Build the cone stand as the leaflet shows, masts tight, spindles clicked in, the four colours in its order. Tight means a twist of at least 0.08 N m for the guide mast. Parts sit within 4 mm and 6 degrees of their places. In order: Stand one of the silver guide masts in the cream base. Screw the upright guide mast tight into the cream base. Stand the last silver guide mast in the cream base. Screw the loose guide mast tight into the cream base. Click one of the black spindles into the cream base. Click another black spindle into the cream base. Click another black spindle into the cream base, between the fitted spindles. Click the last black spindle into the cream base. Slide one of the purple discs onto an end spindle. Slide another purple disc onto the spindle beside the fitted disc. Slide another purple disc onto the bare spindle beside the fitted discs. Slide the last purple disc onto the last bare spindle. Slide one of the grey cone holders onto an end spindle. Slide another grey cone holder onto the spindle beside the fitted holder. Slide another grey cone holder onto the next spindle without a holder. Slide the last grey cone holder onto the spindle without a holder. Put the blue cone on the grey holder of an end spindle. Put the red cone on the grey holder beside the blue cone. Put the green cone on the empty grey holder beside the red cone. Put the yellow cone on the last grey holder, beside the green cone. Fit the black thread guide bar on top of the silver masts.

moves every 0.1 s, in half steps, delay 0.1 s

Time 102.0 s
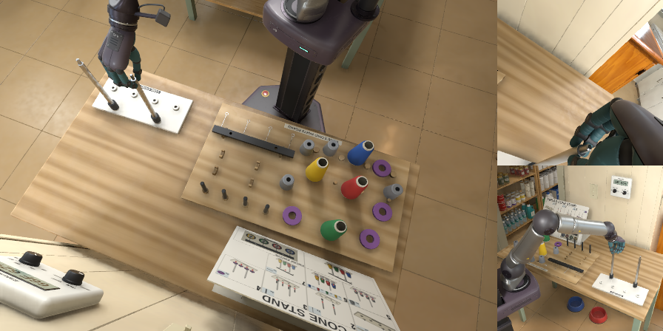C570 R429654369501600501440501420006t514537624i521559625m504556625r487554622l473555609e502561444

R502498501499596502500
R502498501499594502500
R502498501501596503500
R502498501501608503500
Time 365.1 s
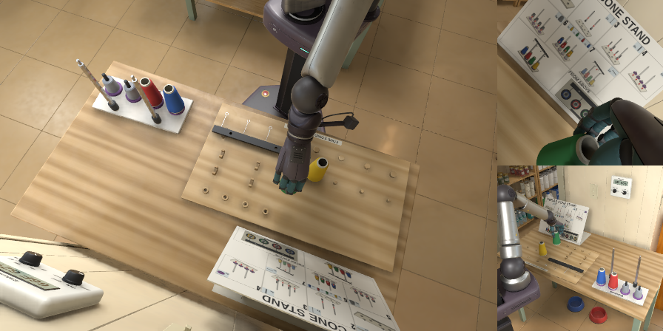C570 R530673313500600500481500402038t515520624i521573625m504572625r487566621l472569609e562563400

R392470610500530500500
R393472608500532500500e477468556
R393472608502532501500e486474552
R391472608502534501500e490478549
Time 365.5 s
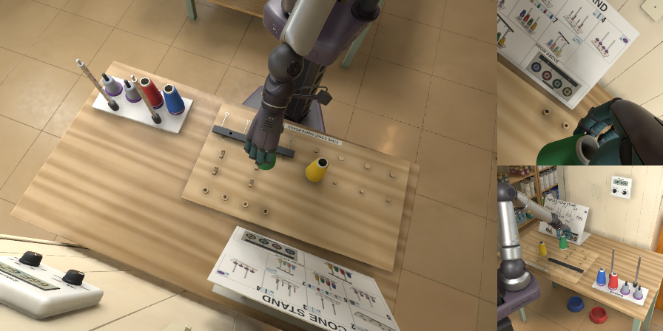C570 R513668329500600500464500407038t515520624i521573625m504572625r487566621l472569609e557557410

R391472608500534500500e489480546
R391472608500534500500e488484544
R391472608500534500500
R389472607502534501500
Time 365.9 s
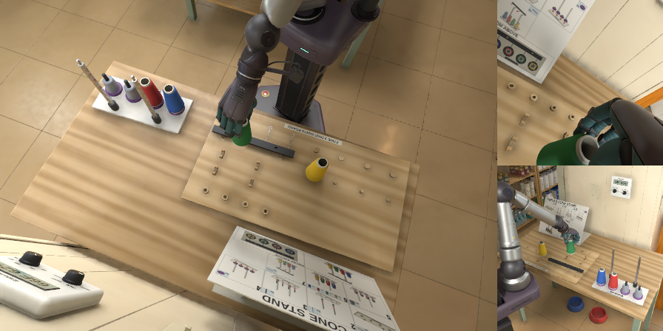C570 R498664344500600500449500414038t515520624i521573625m504572625r487566621l472569609e555554416

R388470604502536501500
R385470602500536500500
R383470597500534500500e483498498
R378472594500534500500e480504483
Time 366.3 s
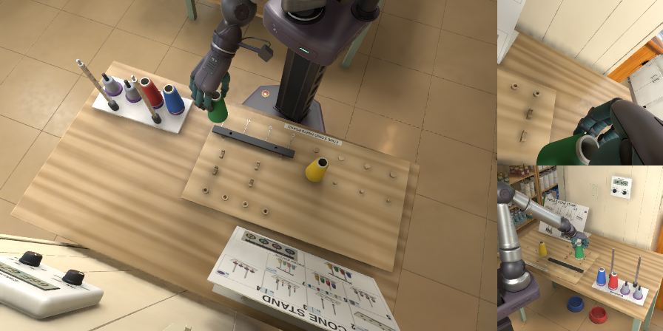C570 R478659362500600500432500427038t515520624i521573625m504572625r487566621l472569609e552552421

R375470588500534500500
R372470584502534501500
R369470578502532501500
R365470571502530501500
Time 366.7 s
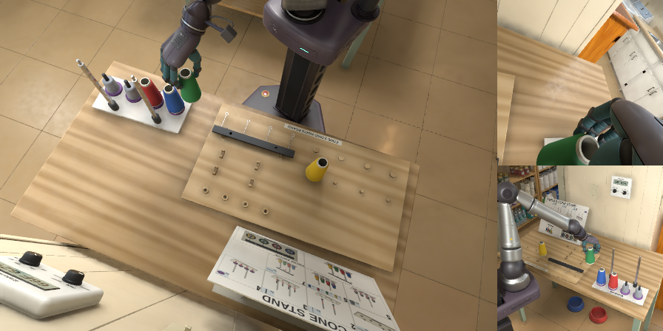C570 R457655375500600500420500440038t515520624i521573625m504572625r487566621l472569609e548554415

R363472563500530500500e436530432
R360472559500528500500e427538428
R358476554499528502500e418546429
R357484551499526502500e407552437
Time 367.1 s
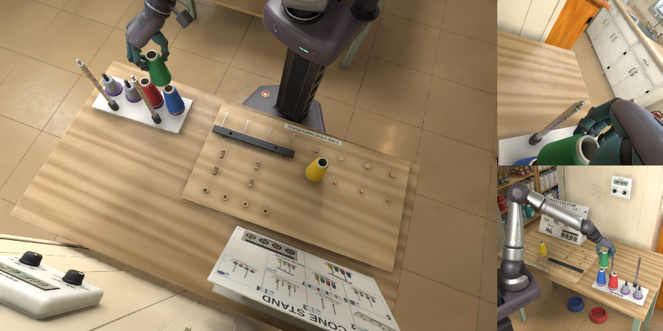C570 R435651384501600500411501454038t515520624i521573625m504572625r487566621l472569609e537559404

R359500548499524502500
R365522546500522500500
R385548539500518500500
R413572531499516502500
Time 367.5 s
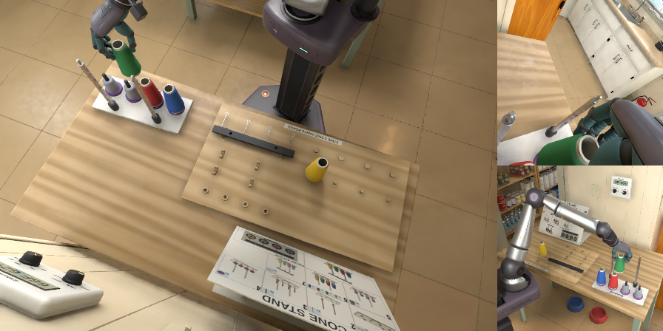C570 R413653391501600500406501465038t515520624i521573625m504572625r487566621l472569609e520569396

R446578521499512502500e434548479
R473568513499510502500
R490548506t500514497i499492499m501495499
hold
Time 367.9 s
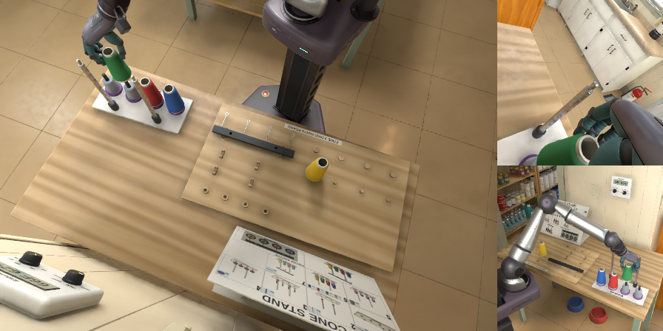C570 R406664393501600500404501471038t515520624i521573625m504572625r487566621l472569609e511575394

hold
hold
hold
hold
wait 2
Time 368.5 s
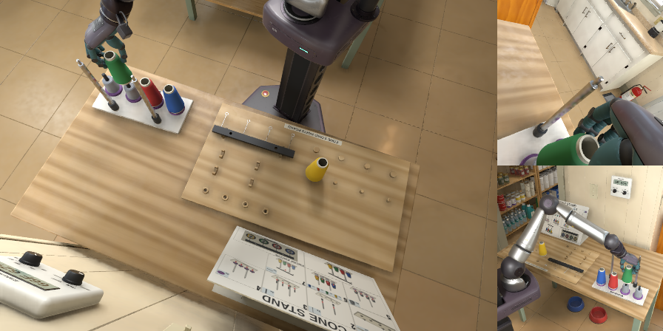C570 R406666393500600500404500471038t515520624i521573626m505573626r487566621l472569609e510576393

R502498501
R503498499
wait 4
R501504503499500502500
R503508504
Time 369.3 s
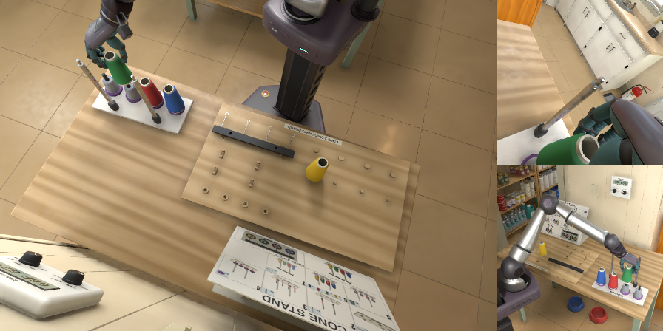C570 R406666393500600500404500471038t515520624i521573626m505573626r487566621l472569609e511576393

R503518504
R501526503
R501536503
R501544503
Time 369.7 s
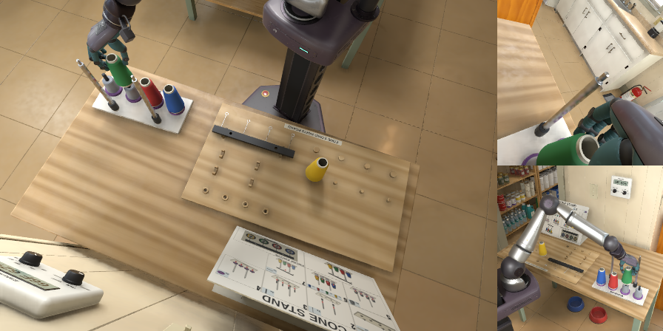C570 R406670393500600500404500471038t515520624i521573626m505573626r487566621l472569609e509576394

R501550503
R501554503
R502554501
R502554501e475518500
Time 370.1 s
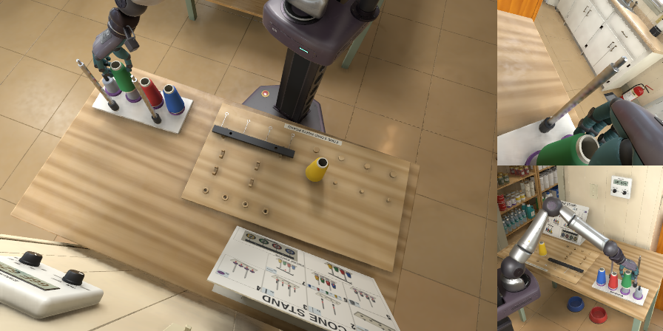C570 R406678393500600500404500471038t515520624i521573626m505573626r487566621l472569609e505578394

R502546501e478518499
R503538504e480516499
R503530504e484512501
R502522501t501510499i500493499m500495499e487510500
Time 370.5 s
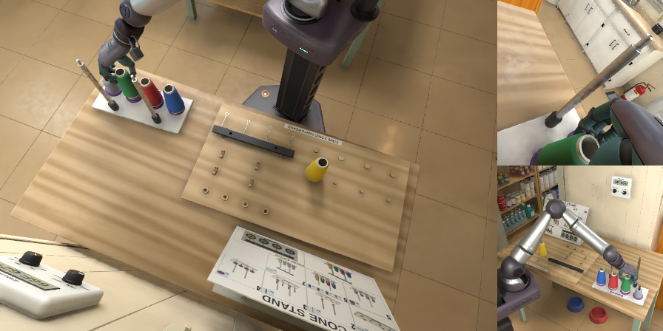C570 R407685393500600500404500471038t515520624i521573626m505573626r487566621l472569609e502581394

R502514501t500503500i500498500m500498500e491506500
R502506501497502501500t500499500i500501500m500501500r500501500l500501500e496504498
Rt500497500i500504500m500504500r500504500l500504500e499504497
Rt500496500i500505500m500506500r500506500l500506500
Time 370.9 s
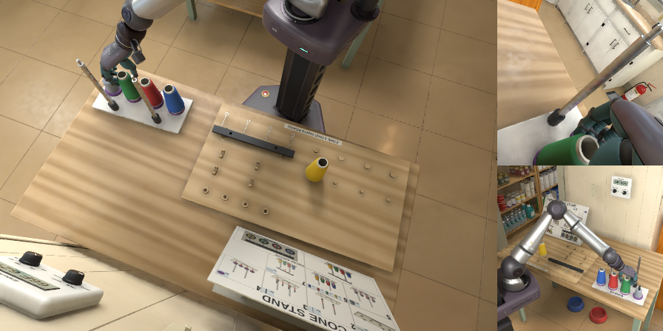C570 R407687393499600499404499472042t515518624i521575626m504575626r487567621l472570609e501581394

R501500503500500500500t500491500i500509500m500510500r500513500l500516500
Rt500494500i500506500m500507500r500513500
Rm500503499
hold
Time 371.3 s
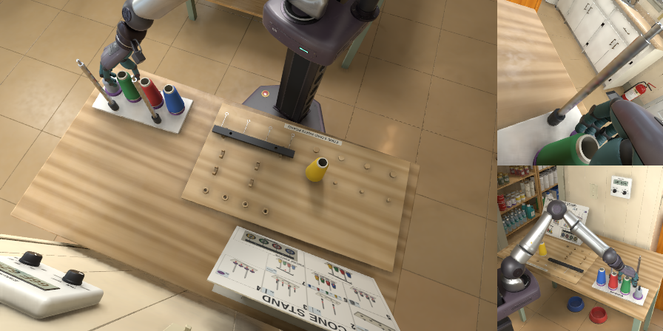C570 R406687393499600499404499472057t515511624i521583626m504583626r487582621l472585610e501582394

R502492501l501500500
R502480501
R504456502500498500500r501501500
R508432502500496500500
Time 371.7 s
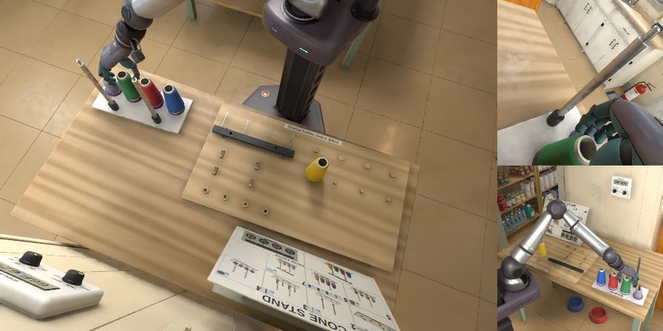C570 R407685393499600499404499471057t515511624i521583626m504583625r487583621l473585610e502581394

R527410501500490500500
R552400500500486500500
R582408498500482500500
R611426495500478500500e596422546
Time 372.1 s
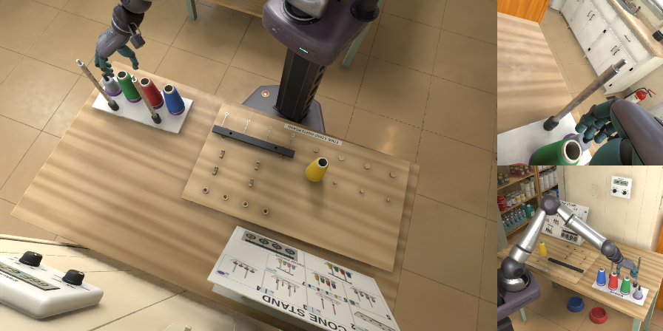C570 R413670393499600499406499465057t515511624i521583626m504583625r488583621l473585610e512571398

R632452495500476500500e598424559
R644476493500472500500e592428569
R648492490501472498500
R649502484501470498500
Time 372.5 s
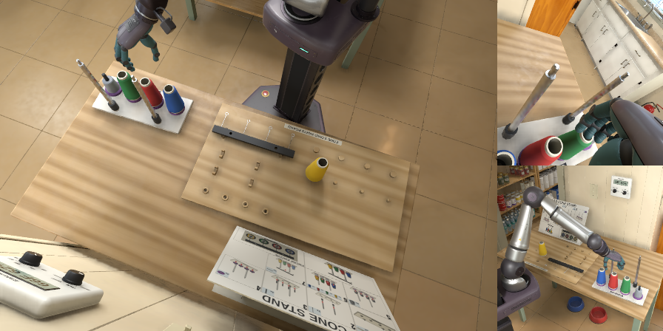C570 R434664391499600499412498453057t515511624i521583626m504583625r488583621l473585610e527559409

R646506476501468498500
R645508466501466498500
R642508458501464498500
R642508450501464498500
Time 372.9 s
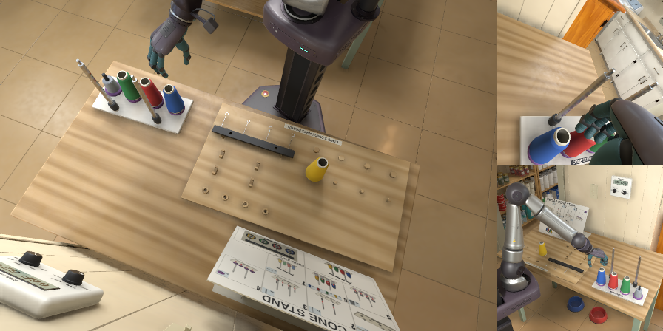C570 R457665386499600499422499438057t515511624i521583626m504583625r488583621l473585610e538552422

R638508444500464500500
R635508438500464500500
R630508433500464500500
R629508428501462498500
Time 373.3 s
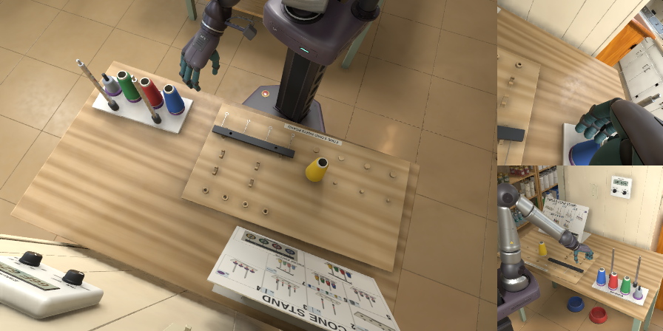C570 R479667377499600500435499424057t515511624i521583626m504583625r488583621l473585610e544550432

R626508424501462498500
R625506421499462497500
R623506421498464499500
R624506419498464499500e515504485
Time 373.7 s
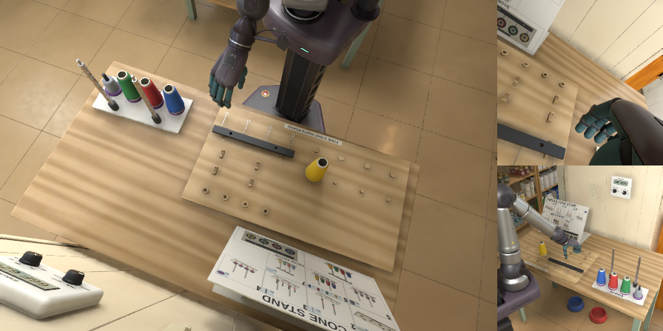C570 R499668364500600500452500412057t515511624i521583626m504583625r488583621l473585610e545549434

R624506419500466500500
R625506417500466500500
R623506418500468500500
R623504418498468499500
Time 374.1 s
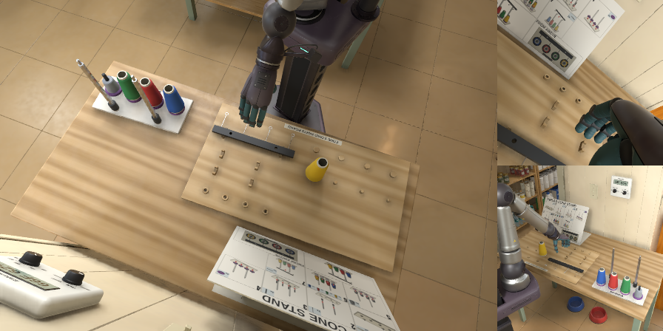C570 R518669351499600500470500405057t515511624i521583626m504583625r488583621l473585610e549550429

R623506418499470497500
R623506418499470497500
R623510418500472500500
R622514420500474500500
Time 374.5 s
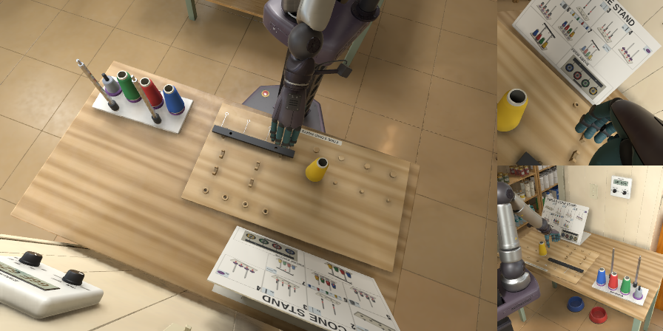C570 R538671338500600500486500401057t515511624i521583626m504583625r488583621l473585610e554553421

R616518426500478500500
R604524433498482499500
R582530448498488499500
R554534467498492499500
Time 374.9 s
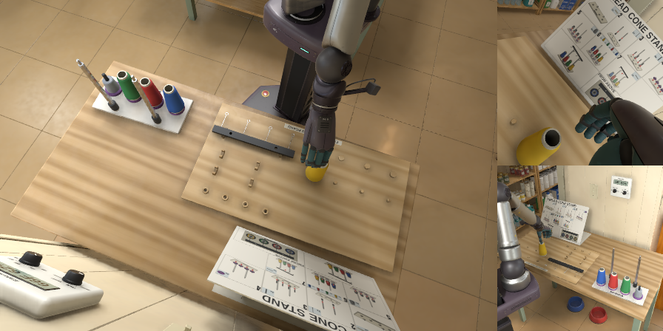C570 R555675326500600500497500400057t515511624i521583626m504583625r488583621l473585610e562557412

R527528483
hold
R503506499
hold
